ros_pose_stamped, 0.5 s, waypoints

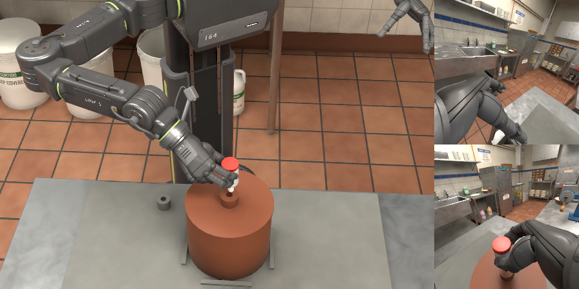R 576 -241 263, 12 69 -71, 99 -17 0, 25, tips 14 18 104, 20 56 105, 5 56 105, -8 36 47, -18 36 43. L 486 228 366, 45 -65 -61, -81 -59 3, 81, tips 13 10 103, 18 -89 104, 3 -89 105, -11 -90 102, -24 -88 86. Base. Camera 1298 -609 1140, -64 31 -70, 44 90 -1
right_pose: {position: {x: 0.5755, y: -0.2406, z: 0.2632}, orientation: {x: -0.707, y: -0.596, z: -0.290, w: 0.246}}
right_gripper: {position: 0.0255}
right_thumb: {thumb_x: 0.0140, thumb_y: 0.0182, thumb_z: 0.1045}
right_index: {index_x: 0.0198, index_y: 0.0564, index_z: 0.1052}
right_middle: {middle_x: 0.0051, middle_y: 0.0561, middle_z: 0.1055}
right_ring: {ring_x: -0.0085, ring_y: 0.0363, ring_z: 0.0468}
right_little: {little_x: -0.0183, little_y: 0.0355, little_z: 0.0429}
left_pose: {position: {x: 0.4857, y: 0.2283, z: 0.3659}, orientation: {x: 0.803, y: -0.401, z: 0.386, w: 0.214}}
left_gripper: {position: 0.0806}
left_thumb: {thumb_x: 0.0126, thumb_y: 0.0103, thumb_z: 0.1033}
left_index: {index_x: 0.0178, index_y: -0.0890, index_z: 0.1043}
left_middle: {middle_x: 0.0033, middle_y: -0.0895, middle_z: 0.1053}
left_ring: {ring_x: -0.0106, ring_y: -0.0901, ring_z: 0.1021}
left_little: {little_x: -0.0237, little_y: -0.0879, little_z: 0.0858}
base: {forward: 0.0000, left: 0.0000, turn_left: 0.000}

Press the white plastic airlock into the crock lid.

right_pose: {position: {x: 0.5761, y: -0.2425, z: 0.2465}, orientation: {x: -0.710, y: -0.603, z: -0.282, w: 0.228}}
right_gripper: {position: 0.0106}
right_thumb: {thumb_x: 0.0150, thumb_y: 0.0402, thumb_z: 0.0984}
right_index: {index_x: 0.0183, index_y: 0.0449, index_z: 0.1016}
right_middle: {middle_x: 0.0045, middle_y: 0.0446, middle_z: 0.1014}
right_ring: {ring_x: -0.0086, ring_y: 0.0357, ring_z: 0.0464}
right_little: {little_x: -0.0180, little_y: 0.0355, little_z: 0.0430}
left_pose: {position: {x: 0.4856, y: 0.2284, z: 0.3659}, orientation: {x: 0.802, y: -0.401, z: 0.386, w: 0.214}}
